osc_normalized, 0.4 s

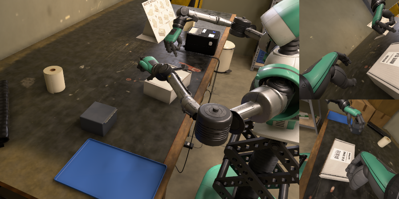R 554 -125 163, -25 -2 -97, 31 95 -10, 0, tips 21 44 80, 17 48 124, 6 44 74, -10 40 66, -22 38 60. L 590 138 169, 49 -31 -81, -69 43 -58, 52, tips 15 -13 125, 24 -80 125, 6 -81 125, -10 -40 66, -21 -39 60. Base. Camera 117 1040 748, 36 -73 -59, -88 -48 5

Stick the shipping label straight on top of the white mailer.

[-0.120, -0.404, 0.100, 0.000, 0.000, 0.000, 1.00, 0.000, 0.000, 0.000, 0.000, 0.000, 0.000, 0.000, 0.000, 0.000, 0.000, 0.000, 0.000, 0.000, 0.000, 0.000, 0.000, 0.000, 0.000, 0.000, 0.000, 0.000, -0.08, 0.000, 0.000, 0.000, 0.000, 0.000, 0.000, 0.000, 0.000, 0.000, 0.000, 0.000, 0.000, 0.000, 0.000, 0.000, 0.000, 0.000, 0.000]
